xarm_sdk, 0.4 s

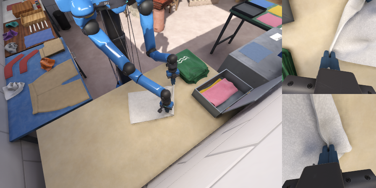R 675 25 822, 17 10 -98, 84 51 19, 4. L 526 191 907, 31 -2 -95, -39 -91 -11, 3. Base. Camera 950 -338 1792, -47 23 -85, 53 85 -6
right.set_servo_cartesian([674.9, 25.2, 822.1, 168.9, 0.0, 121.2])
right.set_gripper_position(37)
left.set_servo_cartesian([525.6, 190.7, 907.2, -173.7, -16.7, -25.0])
left.set_gripper_position(30)
base.move(0.0, 0.0, 0.0)

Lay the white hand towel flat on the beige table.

right.set_servo_cartesian([673.8, 25.2, 822.9, 169.1, 0.0, 121.3])
right.set_gripper_position(50)
left.set_servo_cartesian([526.1, 190.6, 907.1, -173.7, -16.7, -25.0])
left.set_gripper_position(45)
